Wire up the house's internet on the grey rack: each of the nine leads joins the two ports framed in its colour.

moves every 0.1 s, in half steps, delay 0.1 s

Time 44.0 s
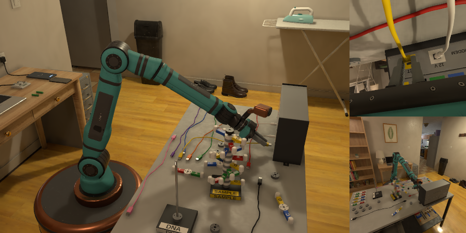C529 R604714562579556475531500595015

hold
R500496500
R503494500
R504494499
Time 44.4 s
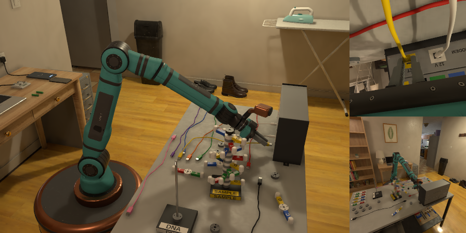C529 R604713562579556475531499595015

R506494497
R503496497
hold
hold
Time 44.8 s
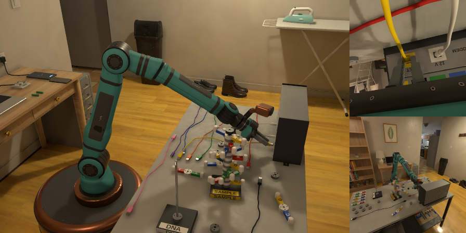C529 R605713562579556475531499595015

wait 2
R499498499
R501498499
R506498497
R507496496
R510496496
R513496496
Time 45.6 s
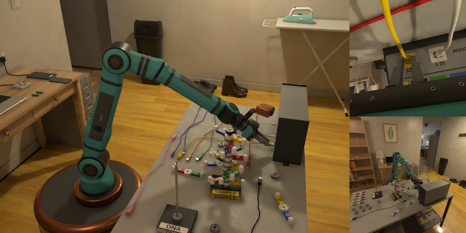C529 R606713561579556475531499595015

R514498494
R518498493
R518498493
R521498493
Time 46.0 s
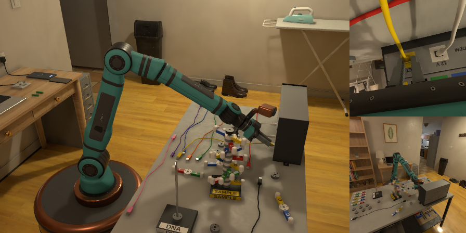C529 R608713561579556475531500595015

hold
hold
hold
R504496499
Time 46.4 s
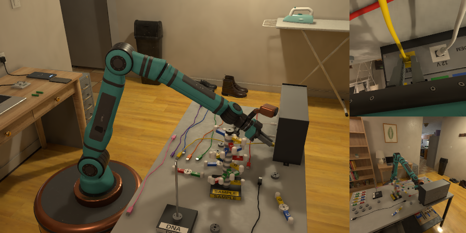C529 R609713560579556475531499595015

R497496500
R496496501
hold
hold
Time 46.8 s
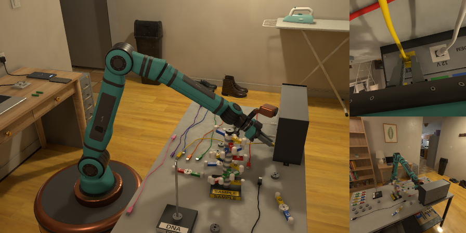C529 R609713560579556475531499595015

hold
hold
R496496501
R493494502
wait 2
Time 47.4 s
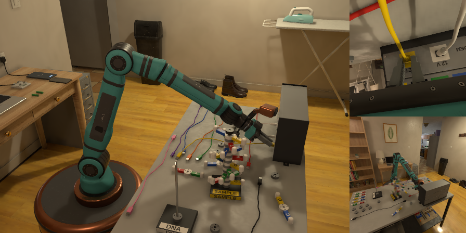C529 R609713560579556474531500595015

R493494502500500500510
R493494502500500500509
hold
hold
R497496500
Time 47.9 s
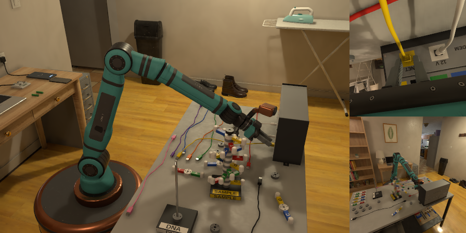C529 R608712561579556474531500595024

R479482502500502500500
R455466501500506500500
R421456498503522506500
R395458493506540511500
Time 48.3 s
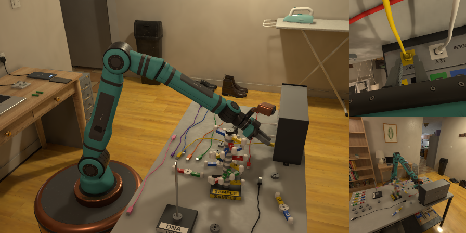C529 R606710561579556473532500595024

R381468490507556515500
R375478488509562517500
R377484489512564517500
R374486489513566515500
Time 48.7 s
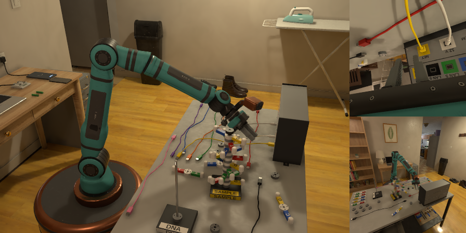C529 R587704560565562456557499582024

R374488492514566514500
R373492491514566514500
R374494492516566512500
R374496492517566511500
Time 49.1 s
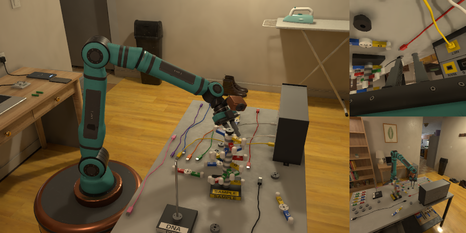C529 R565703558539571441584499554024

R374496495520566508500
R374496495520566505500
R374500495520566505500
R375504496518566504500
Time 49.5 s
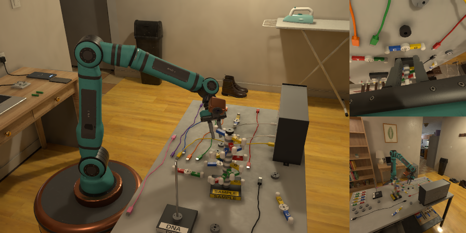C529 R543702557512579440598498517024

R377508498520566503500
R377510500520566500500
R376518499520562497500
R380528500515556496500
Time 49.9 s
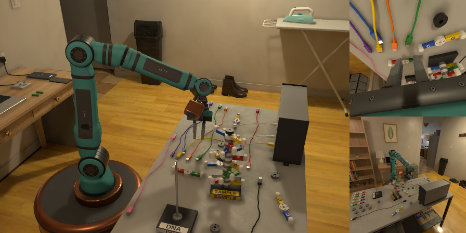C529 R522704557489586450598499478024

R401538499511540497500
R434542500506524500500
R465532499
hold
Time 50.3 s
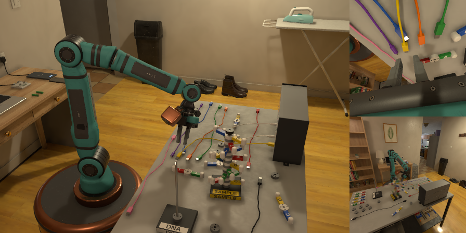C529 R504710557480590461588499453024

R494502500500500500500
hold
hold
hold
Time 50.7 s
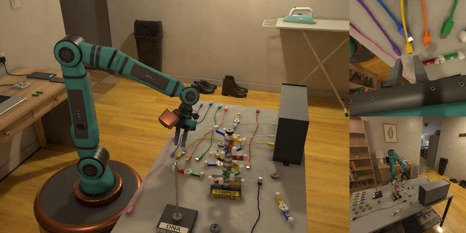C529 R502712557479590461588500452024

hold
R499500499
R501500499
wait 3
R496512496500502500500
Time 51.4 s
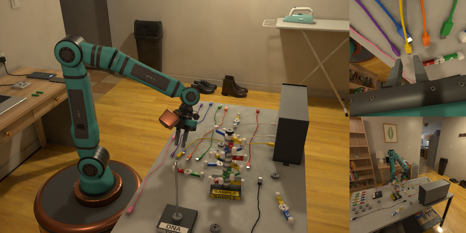C529 R503712557479590461588500452024

R497526492500504500500
R496538487500506500500
R497538486500508500500
R496536487
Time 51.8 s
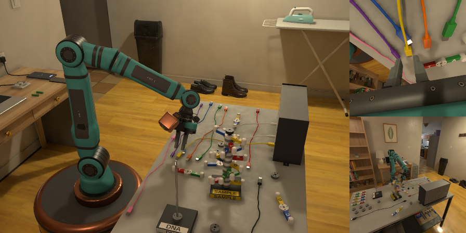C529 R503716556478590462587500450024

R496534490500506500500
R497526494
R499518499
R500508500
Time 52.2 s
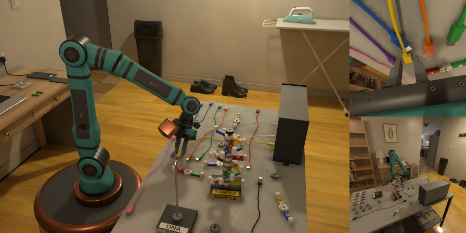C529 R502723554477590463585500447024

hold
hold
R497498500500500500476
hold
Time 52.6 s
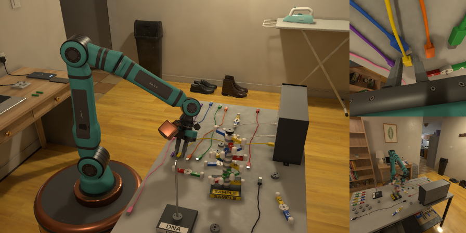C529 R502724554477590463585500447024

hold
hold
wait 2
R503472500500496500500
R513440498500488500500
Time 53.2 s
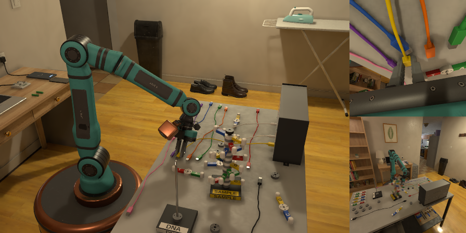C529 R502724554476590463585500447015

R532404495500470500500
R554384491500452500500
R579376488499438499500
R599376487499432499500
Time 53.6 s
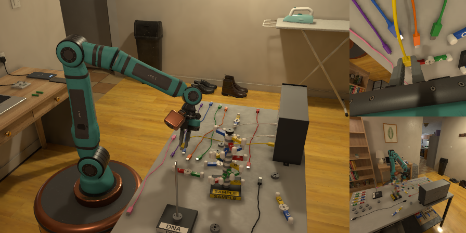C529 R509708553484590459594501465015

R620384488497430497500
R633396490496432499500
R644412492494432497500
R651428496494432497500
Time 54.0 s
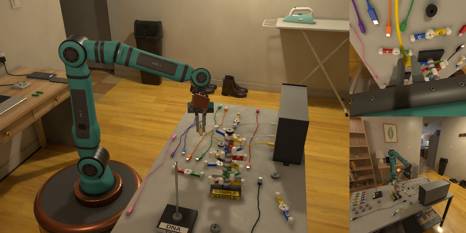C529 R530688551502589455600501506015

R657448502496430496500
R659468509496430496500
R657492513494430494500
R653512518493430493500
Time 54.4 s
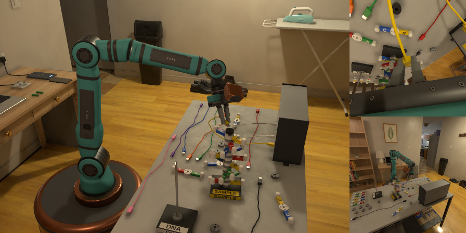C529 R557679551521588457588501547015

R645532518493432490500
R635546519493432487500
R620558517493432485500
R608566513493434482500
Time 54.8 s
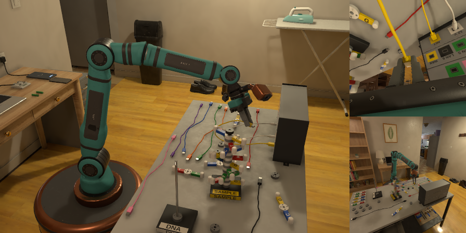C529 R583685554541585466562501579015

R588566504494444483500
R568560499497458486500
R545540496498476493500
R530520495
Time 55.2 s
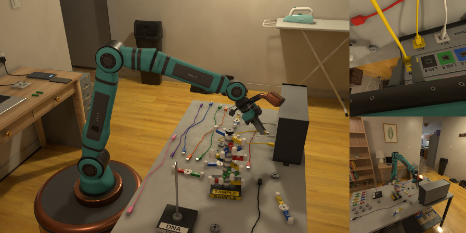C529 R598696556557579479533500594015

R515504496
R506498497501500499500
hold
hold
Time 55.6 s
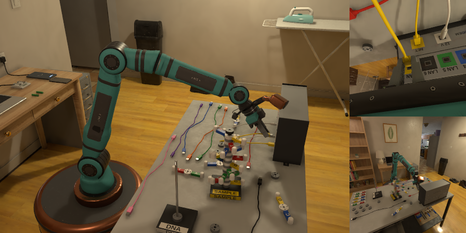C529 R601698555558579481531500595015

hold
R503498497
R508498494
R514498494
R514498494
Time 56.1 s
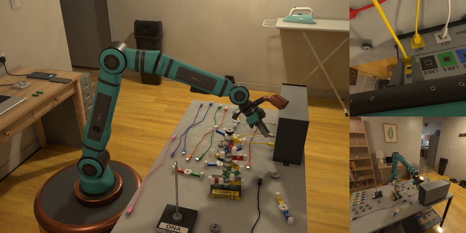C529 R602698555558579481531500595015

R514498494
R514498494
R515498496
R517496494499500499500
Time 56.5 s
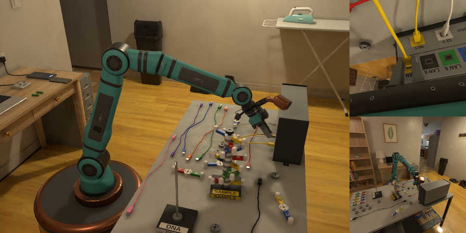C529 R605698554558579481531500595015

R518496493
R518496493
hold
R514496494
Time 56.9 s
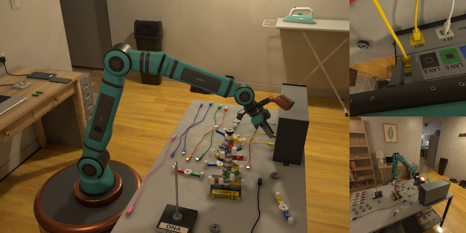C529 R607698553557580481531500595015

hold
hold
hold
R501498499
R497498500
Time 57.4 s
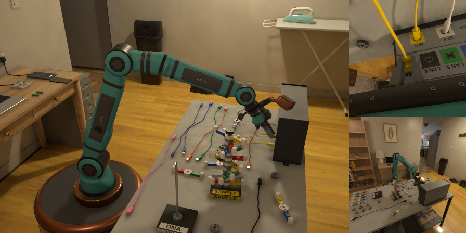C529 R607698553557580481531500595015

R496498501
hold
hold
R496498499500500500510
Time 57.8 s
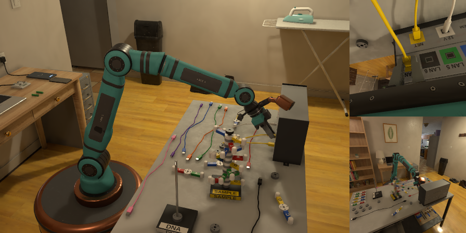C529 R607698553559579481531500595015

R496498499500500500509
hold
hold
R494494500
R476482505500502500500
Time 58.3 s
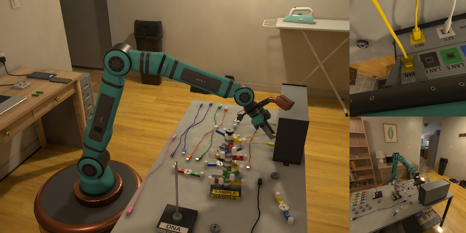C529 R607698553559579481531500595024

R449468506500506500500
R414462508499520496500
R387470507497536494500
R376484505496548490500
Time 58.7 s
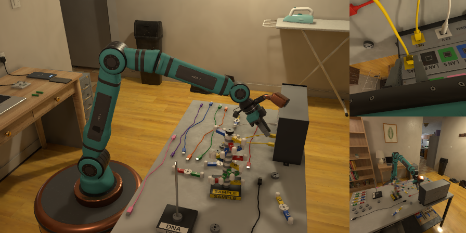C529 R600694554558578478535500594024

R374494503493556490500
R367500502493560490500
R360504501491566492500
R352508501489568492500
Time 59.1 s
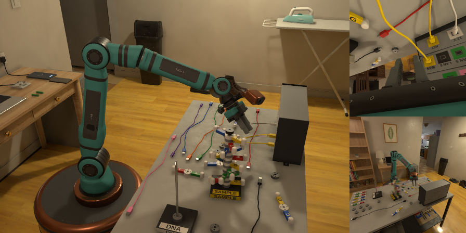C529 R578693555553574458562500578024

R350512502487570493500
R349514504486570495500
R346516504487570496500
R344520505486572497500
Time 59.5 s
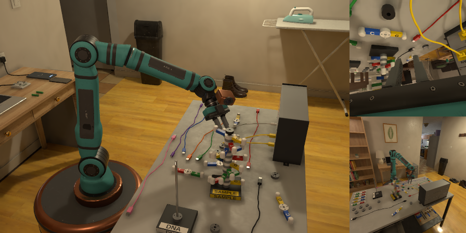C529 R552695555535568435588499547024

R343524507487572499500
R345528508486572500500
R345532508486570503500
R346542509487566504500
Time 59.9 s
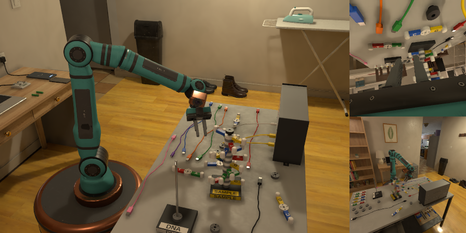C529 R525699556506562422600498506024

R354552512489560506500
R384558510493544504500
R421556507
R460538503500510503500
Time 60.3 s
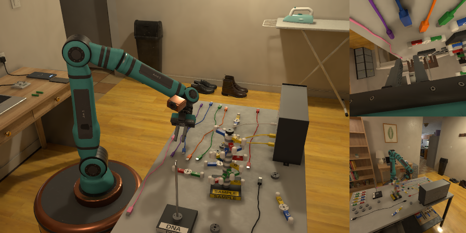C529 R500707558477556420596499471024

R482518502
hold
R497500500
hold
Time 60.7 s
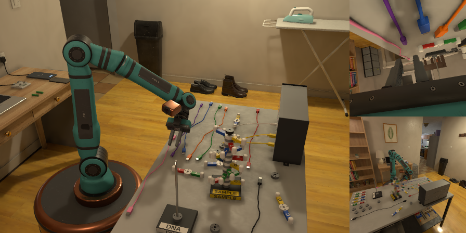C529 R495712559473555421595500467024

R499502499
R497516497500502500500
R497534494500504500500
R497544494
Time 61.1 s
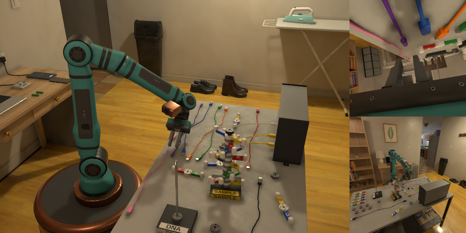C529 R495714558472555421594500467024

R497544494501504501500
R497534497
R497526497
R499514499
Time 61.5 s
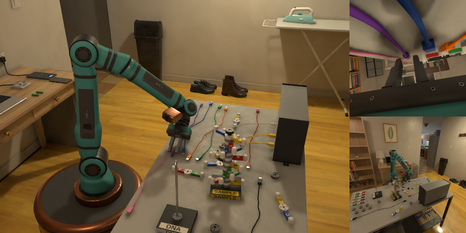C529 R495722558470555422594501465024

hold
hold
R497498500500500500476
hold
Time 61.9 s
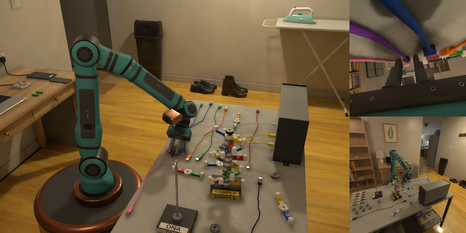C529 R495723557470555422594501465024

hold
hold
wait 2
R501468501500498500500
R507436504500492500500
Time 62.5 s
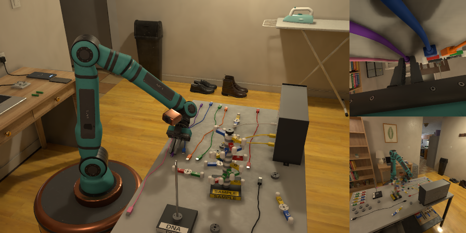C529 R495723558470555422594501465011

R521392510501478499500
R536366515501466499500
R551350522503458497500
R564348529501456499500
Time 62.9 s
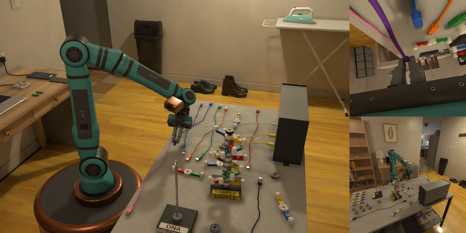C529 R499705560481556419598501478011

R574354536501456499500
R584358543501458499500
R591364547501460499500
R598370551501460499500
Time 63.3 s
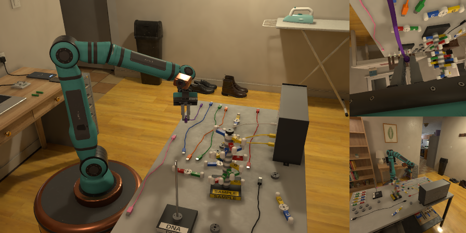C529 R513679566502558418600501504011

R606380558501460499500
R614388563500460497500
R623400569500460497500
R630414573500458497500
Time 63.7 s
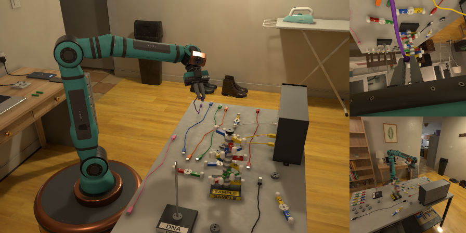C529 R532658576522558422596501527011

R637438580501456499500
R643462586501456499500
R646496588500456500500
R644528587499458499500
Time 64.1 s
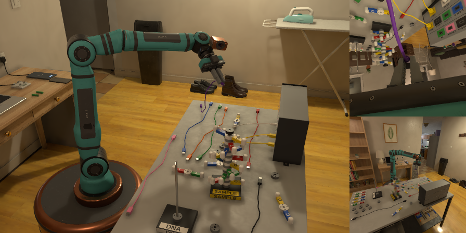C529 R556648590541559430586501551011

R636560584500458497500
R627582579500460497500
R618600570500462497500
R613612565501464499500
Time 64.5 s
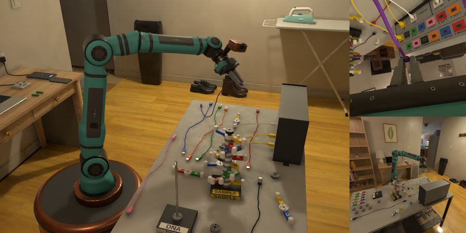C529 R580658605557558441571501570011

R607624556501466499500
R601630551501466499500
R595636542500466497500
R592638537500466497500
